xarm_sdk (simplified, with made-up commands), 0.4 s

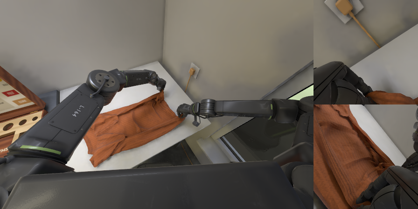R 414 -165 853, 1 0 -100, 65 76 1, 0, tips 11 30 105, 18 43 106, 3 43 106, -11 39 102, -24 39 92. L 634 -66 853, 0 0 -100, -64 77 0, 0, tips 13 -33 106, 20 -44 106, 2 -39 106, -11 -38 102, -23 -40 92. Base. Head -3 56. Camera 125 -5 1428, 55 -3 -83, -5 -100 0
right.set_servo_cartesian([413.7, -165.2, 853.4, 179.6, 0.1, 139.8])
right.set_gripper_position(4)
right.move_thumb(10.9, 30.1, 105.2)
right.move_index(17.7, 42.7, 105.7)
right.move_middle(3.2, 43.5, 106.1)
right.move_ring(-10.7, 39.2, 102.2)
right.move_little(-23.5, 39.5, 91.9)
left.set_servo_cartesian([634.3, -66.5, 853.0, 179.9, -0.2, -139.9])
left.set_gripper_position(0)
left.move_thumb(13.3, -32.6, 106.0)
left.move_index(19.6, -44.5, 106.2)
left.move_middle(1.9, -39.1, 105.6)
left.move_ring(-10.5, -37.9, 102.5)
left.move_little(-23.0, -39.7, 91.5)
base.move(0.0, 0.0, 0.0)
head.move(-3.0, 56.1)

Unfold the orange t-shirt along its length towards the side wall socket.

right.set_servo_cartesian([441.4, -159.7, 840.1, 180.3, -0.1, 140.2])
right.set_gripper_position(0)
right.move_thumb(14.6, 51.6, 97.2)
right.move_index(16.6, 32.3, 101.6)
right.move_middle(3.5, 37.5, 103.2)
right.move_ring(-10.4, 38.7, 102.5)
right.move_little(-23.6, 39.4, 91.9)
left.set_servo_cartesian([612.5, -83.8, 840.5, 179.9, -0.3, -139.9])
left.move_thumb(14.3, -55.7, 97.1)
left.move_index(16.8, -32.0, 101.6)
left.move_middle(3.5, -33.3, 102.3)
left.move_little(-22.7, -39.9, 91.2)
base.move(-0.1, 0.1, 0.0)
